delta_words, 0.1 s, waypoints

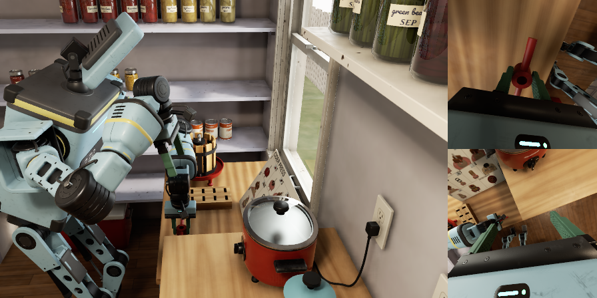R -125 514 923, 26 97 -2, -7 0 -100, 110. L -149 931 1136, 0 100 0, -100 0 -4, 38. Base. Camera 1004, 0 46 89, 100 -1 0

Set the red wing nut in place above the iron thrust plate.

R up 1 away 2 tipaway 0 L up 28 away 44 ccw 3 close 9 B500500500
